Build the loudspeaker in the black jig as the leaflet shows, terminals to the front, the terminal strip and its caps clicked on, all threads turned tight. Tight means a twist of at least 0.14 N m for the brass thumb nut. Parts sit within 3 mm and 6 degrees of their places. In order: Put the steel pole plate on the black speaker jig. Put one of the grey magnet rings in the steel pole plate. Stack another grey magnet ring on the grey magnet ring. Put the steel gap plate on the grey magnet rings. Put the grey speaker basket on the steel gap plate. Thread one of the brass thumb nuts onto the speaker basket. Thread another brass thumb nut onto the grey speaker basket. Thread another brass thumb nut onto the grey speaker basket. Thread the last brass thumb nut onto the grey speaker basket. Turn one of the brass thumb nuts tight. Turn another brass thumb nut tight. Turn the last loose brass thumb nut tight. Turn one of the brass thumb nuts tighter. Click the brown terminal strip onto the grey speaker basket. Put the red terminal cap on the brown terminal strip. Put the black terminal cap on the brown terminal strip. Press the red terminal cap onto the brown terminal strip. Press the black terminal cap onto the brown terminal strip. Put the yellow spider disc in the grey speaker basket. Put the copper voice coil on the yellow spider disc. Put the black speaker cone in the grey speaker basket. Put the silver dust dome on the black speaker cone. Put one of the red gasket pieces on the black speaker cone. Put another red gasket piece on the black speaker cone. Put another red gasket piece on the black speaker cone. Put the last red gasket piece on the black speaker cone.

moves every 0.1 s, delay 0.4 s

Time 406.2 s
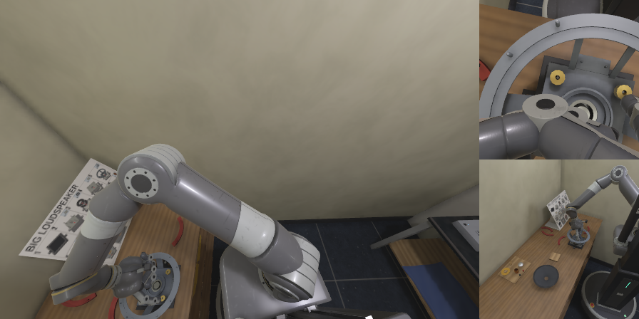C549 R421694273537592513520505402023t500530623i530447561m500576681r470445558e458565303

R490504499t500500499m500508497
R488501498m500502499
R487502498t500499500m500499500
R483501500t500500502m500494502
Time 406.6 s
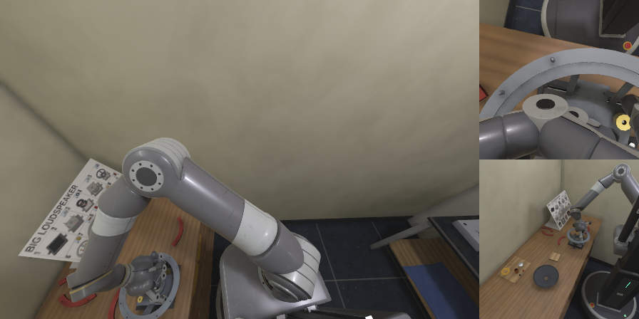C549 R426698274537592513520505402032t500530623i530447561m500586679r470445558e459564304

R483498503t500501502m500489504
R491491501t500500499m500483505
R501485498m500481506
R516489500t500500499m500481505
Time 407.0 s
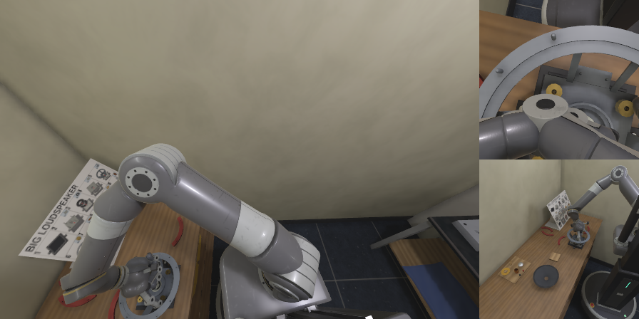C549 R420698273538592513521505402039t500529623i530447561m500592676r470445558e456568303

R528498504t500500502m500492502
R523507505t500501502m500507498
R510513502t500500499m500515496
R498510499m500515496
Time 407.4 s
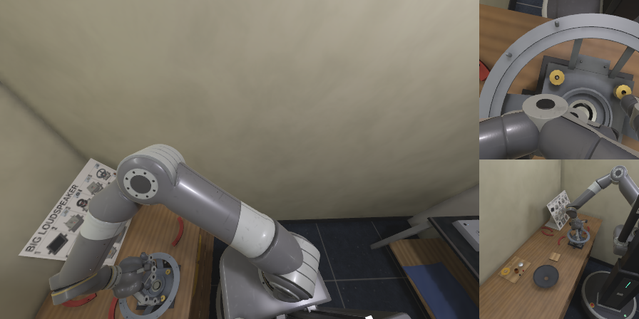C549 R421694273537592513520505402023t500530622i530447561m500576681r470445558e458564303

R490504499t500500499
R488501499t500500502m500501499
R487502498t500500502m500497501
R485501500t500499499m500491502
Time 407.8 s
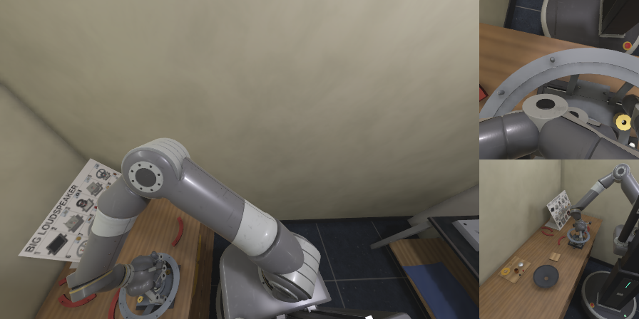C549 R426698274537592513520505402035t500530622i530447561m500588678r470445558e459564304

R484498503t500499498m500487504
R491491502t500500499m500484505
R501485499t500501502m500482506
R516489500t500501502m500483505
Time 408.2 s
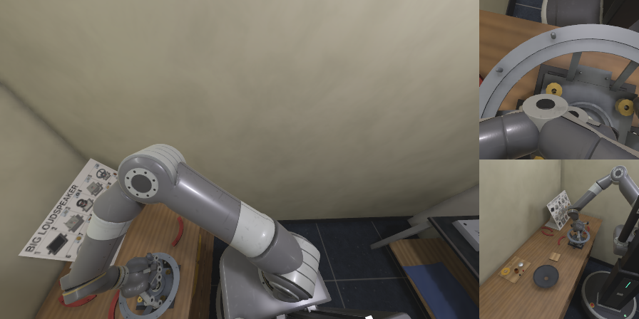C549 R421698273538592513521505402038t500530623i530447561m500592676r470445558e456567303

R528497503t500500499m500493502e513487509
R522501504t500499498m500506498
R509501502t500499500m500514496
Rt500500502m500511497
